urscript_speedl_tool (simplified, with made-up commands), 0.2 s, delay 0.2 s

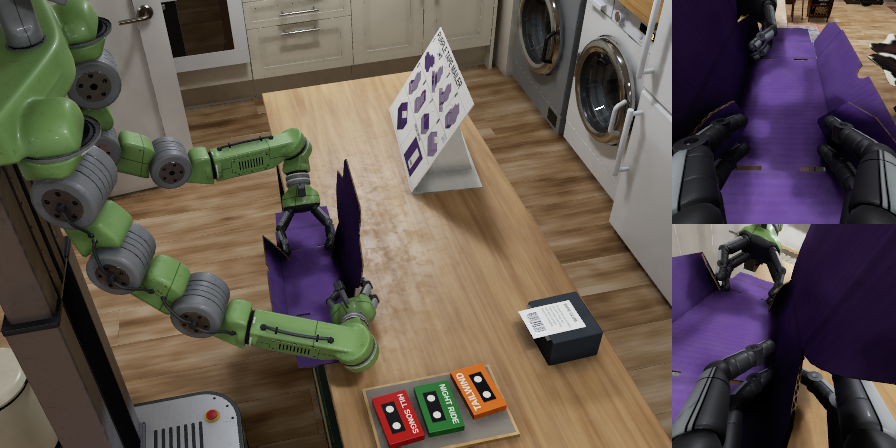R -29 1208 1148, -2 37 93, 93 -34 16, 18, tips 18 -17 146, 18 17 147, -18 16 147, -18 -17 147. L -135 1210 1311, 12 64 -76, -99 0 -15, 85, tips 19 52 147, 18 -50 147, -18 -49 147, -18 49 147. Base. Camera 2112, -4 66 75, 100 5 0

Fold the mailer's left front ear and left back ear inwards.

right: speedl(in_tool([0.000, 0.000, 0.000, 0.00, 0.00, 0.00]), a=5)
right: rq_move(250)
right: set_thumb([0.000, 0.000, 0.000])
right: set_index([0.000, -0.005, -0.003])
right: set_middle([0.000, 0.000, 0.000])
right: set_ring([0.000, 0.000, 0.000])
left: speedl(in_tool([-0.024, 0.003, -0.032, 0.00, 0.00, 0.00]), a=5)
left: rq_move(80)
left: set_thumb([0.000, -0.031, 0.001])
left: set_index([0.000, 0.010, 0.001])
left: set_middle([0.000, 0.016, 0.000])
left: set_ring([0.000, -0.010, 0.000])
set_base([0.000, 0.000, 0.00])
